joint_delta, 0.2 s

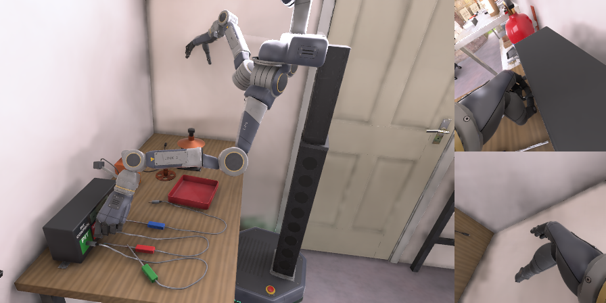R joints -65 88 49 106 103 85 131, 497 -140 463, 20 -30 -93, 98 12 17, 96, tips 15 -12 123, 21 106 124, 4 106 125, -13 107 122, -28 104 102. L joints 68 39 -50 58 -6 -67 89, 448 632 31, 24 5 -97, 22 -98 1, 0, tips 18 -38 105, 19 -58 107, 7 -45 63, -10 -43 56, -22 -42 51. Torso joints 674. Base. Camera -53 1082 629, 26 -86 -45, -94 -32 7

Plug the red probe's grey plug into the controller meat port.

R501499501497501499502500 L474516506471497498527500t502485491i503516489m500500500r500500500l501501500 B500500500
